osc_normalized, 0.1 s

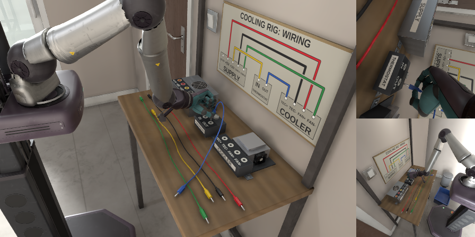R 618 28 91, 78 -38 -50, 45 90 0, 1, tips 18 35 106, 19 56 108, 6 45 63, -10 43 56, -22 42 51. Base. Camera 269 -743 660, 20 79 -58, 97 -25 0

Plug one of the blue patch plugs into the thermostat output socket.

[0.000, 0.000, -0.018, 0.000, 0.000, 0.000, 1.00, 0.000, 0.000, 0.000, 0.000, 0.000, 0.000, 0.000, 0.000, 0.000, 0.000, 0.000, 0.000, 0.000, 0.000, 0.000, 0.000, 0.000, 0.000]
